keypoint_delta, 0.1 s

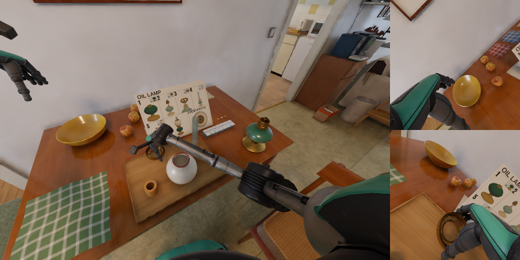R -182 535 400, 0 100 0, -60 0 80, 89, tips 14 -6 125, 21 99 125, 4 98 125, -13 93 121, -28 104 102. L -531 227 425, 0 100 0, 34 0 -94, 96, tips 15 12 123, 21 -106 124, 4 -106 125, -13 -107 122, -28 -104 102. Base. Head -15 41. Camera 627, 1 70 72, 100 -1 0

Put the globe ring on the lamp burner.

R521445506485500506519501494t500513503i500493502m500495500r500500500l500500500 L500499500 B500500500
